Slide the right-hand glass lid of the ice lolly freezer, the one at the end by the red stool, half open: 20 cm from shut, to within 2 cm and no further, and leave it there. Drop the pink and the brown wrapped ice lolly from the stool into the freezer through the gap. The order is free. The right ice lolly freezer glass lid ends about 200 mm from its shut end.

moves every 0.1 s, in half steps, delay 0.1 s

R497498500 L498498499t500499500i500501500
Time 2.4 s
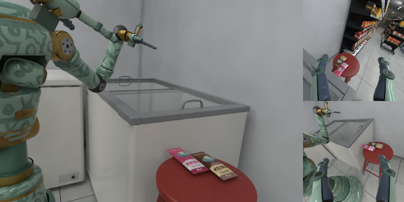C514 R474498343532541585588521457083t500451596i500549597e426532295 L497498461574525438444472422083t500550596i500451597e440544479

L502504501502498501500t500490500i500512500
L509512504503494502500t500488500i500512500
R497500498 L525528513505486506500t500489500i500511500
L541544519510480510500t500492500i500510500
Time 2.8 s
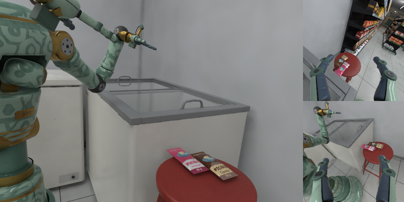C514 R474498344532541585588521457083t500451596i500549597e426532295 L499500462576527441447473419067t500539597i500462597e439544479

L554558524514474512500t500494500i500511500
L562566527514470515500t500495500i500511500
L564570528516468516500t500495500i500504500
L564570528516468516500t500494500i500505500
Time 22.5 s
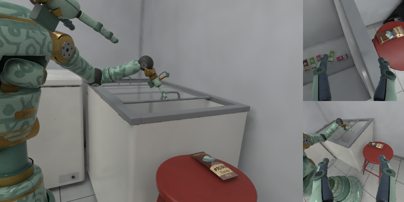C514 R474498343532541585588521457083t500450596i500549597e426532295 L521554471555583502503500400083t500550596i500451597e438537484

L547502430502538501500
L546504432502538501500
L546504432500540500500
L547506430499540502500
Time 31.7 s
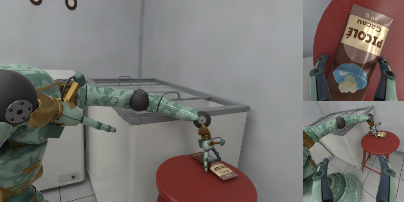C514 R474538343532541585588521457083t500450596i500549597e424568286 L564604418528591469427500432083t500550596i500451596e491552443

hold
Lt500494500i500506500
hold
Lt500495500i500506500
Lt500496500i500506500
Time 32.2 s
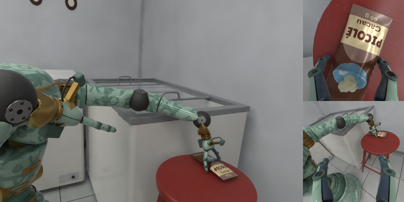C514 R474538343532541585588521457083t500450596i500549597e424568286 L564604418528591469427500432079t500545596i500455596e491552443

Li500507501
Lt500496501i500507501
Li500507501
Lt500497500
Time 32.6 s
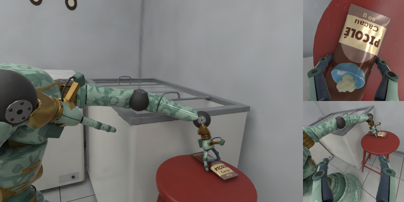C514 R474538343532541585588521457083t500450596i500549597e424568286 L564604418528591469427500432071t500542597i500460596e491552443

Lt500496500i500506501
Lt500499500
Lt500494501i500514501
Lt500488501i500522500
L496492500t500486501i500524499
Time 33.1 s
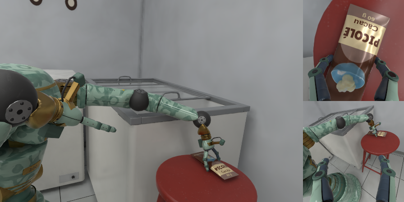C514 R474538343532541585588521457083t500450596i500549597e424568286 L564604418529591469427500432068t500540596i500461596e491551443

L496480500t500485501i500524499
L496458500
L494436498t500484500i500521499
L496434498e497466501
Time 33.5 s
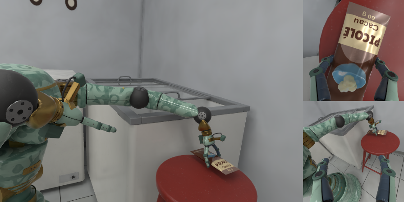C514 R474538343532541585588521457083t500450596i500549597e424568286 L564598418528591469427500432065t500540597i500464596e490549445

L496450500e502472496
L496468500
hold
hold
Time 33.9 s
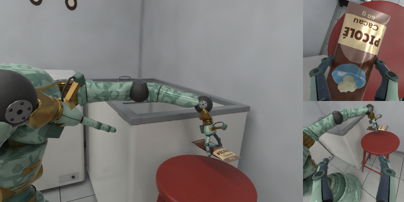C514 R474538343532541585588521457083t500450596i500549597e424568286 L564589418528591469427500432064t500539596i500464596e490543446

hold
L495486502500498500500
L493470506500494500500
L489444511500490500500
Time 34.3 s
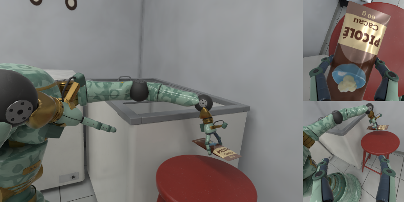C514 R474538343532541585588521457083t500450596i500549597e424568286 L564587418529591469428499431064t500539596i500464596e490543446

L487422516500486500500
L485406520500482500500
L484398524500480500500
L483396532500476500500e482450512
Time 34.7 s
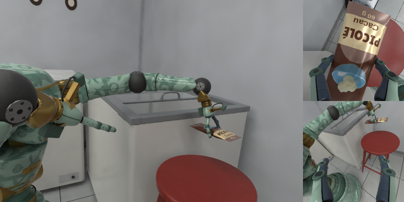C514 R474538343532541585588521457083t500450596i500549597e424568286 L562570422532591473436499423064t500539596i500464596e487535451

L479404546500472500500
L476420559500468500500
L474440574500466500500
L474462585500464500500
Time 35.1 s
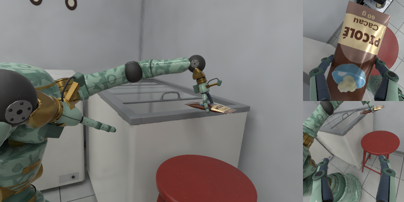C514 R474538343532541585588521457083t500450596i500549597e423568286 L558551433537591480454499411064t500539596i500464596e483526456

L472478590500464500500
L472490595500462500500
L472496595501462498500
L474498595500464500500e470504531
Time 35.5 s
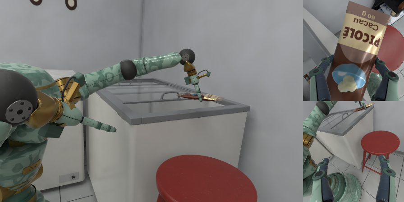C514 R474538343532541585588521457083t500450596i500549597e423568286 L553548453541591491481499402064t500539596i500464596e476525466

L474498595502464501500
L474498595502462501500
L472498595500462500500
L472498595500462500500
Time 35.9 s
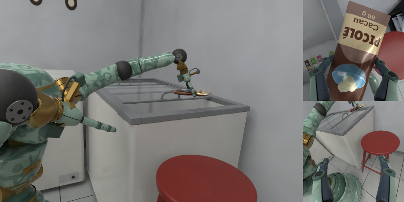C514 R474538343532541585588521457083t500450596i500549597e424568286 L548548474542591503508500400064t500539596i500464596e470527473

L473500593501464498500
L475512589500464500500
L477528583500464500500
L481552562502472501500
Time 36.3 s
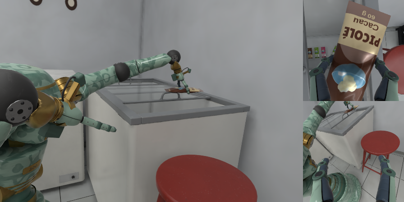C514 R474538343532541585588521457083t500450596i500549597e424568286 L543550495539591514535499406064t500539596i500464596e467529477

L486572540502480501500
L492580519500486500500
L496576505501490498500e494522510
L496556498
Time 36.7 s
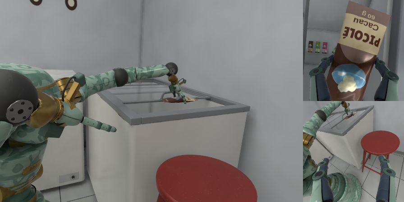C514 R474538343532541585588521457083t500450596i500549597e424568286 L541566503537591520548500412064t500539596i500464596e465535480

L497534497500498500500
L497516497
hold
hold
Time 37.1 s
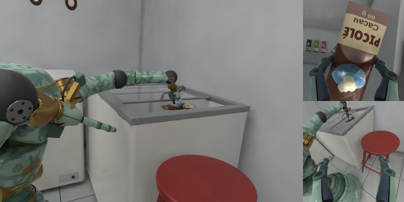C514 R474538343532541585588521457083t500450596i500549597e424568286 L541573503536591521550500413064t500539596i500464596e463538481

hold
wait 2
L499496497
hold
hold
